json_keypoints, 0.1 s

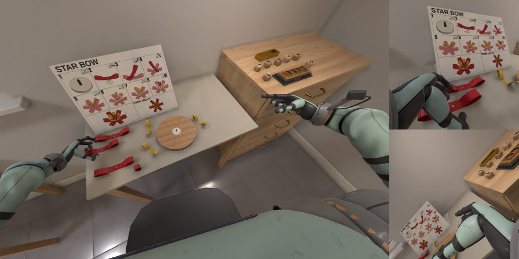R 352 -322 265, 23 97 -7, 91 -25 -34, 61, tips 13 -11 103, 13 89 104, 5 37 63. L 440 309 41, 14 -70 -71, -98 -20 1, 36, tips 12 -6 94, 12 -72 95, 5 -37 63. Base. Camera 129 -18 553, 52 -15 -84, -23 -97 3
{"right": {"points": [323.5, -438.3, 273.4, 315.0, -312.1, 278.2, 388.3, -331.9, 250.9], "thumb": [12.7, -10.6, 103.2], "index": [13.0, 88.8, 103.9], "middle": [4.9, 36.7, 62.9]}, "left": {"points": [423.5, 392.6, 125.7, 412.5, 303.7, 41.1, 467.0, 314.7, 40.8], "thumb": [12.2, -6.2, 94.0], "index": [12.5, -72.3, 94.8], "middle": [4.9, -36.6, 62.6]}, "base": [0.0, 0.0, 0.000]}

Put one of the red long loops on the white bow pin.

{"right": {"points": [323.4, -438.6, 273.3, 315.0, -312.4, 278.1, 388.1, -332.1, 250.9], "thumb": [12.6, -10.3, 103.3], "index": [12.9, 88.9, 104.2], "middle": [4.8, 36.2, 62.9]}, "left": {"points": [423.1, 391.9, 125.8, 412.1, 303.1, 41.1, 466.9, 314.2, 40.8], "thumb": [12.2, -6.0, 94.0], "index": [12.6, -72.7, 94.4], "middle": [4.9, -36.6, 62.7]}, "base": [0.1, 0.0, 0.000]}
